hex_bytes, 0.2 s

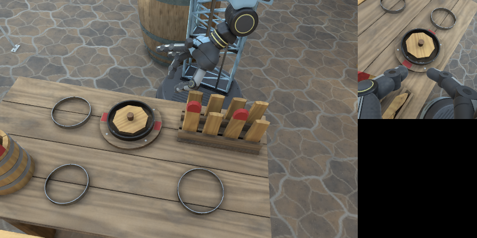R 37 652 628, -62 76 -20, -39 -8 92, 33, tips 0 -29 176, 30 125 157, 0 27 178, -30 125 157. Base. Camera 1630, 6 81 58, 100 -7 0

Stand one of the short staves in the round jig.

60B70560C6FC80D944C73800800800800800800800800800800800800800800800
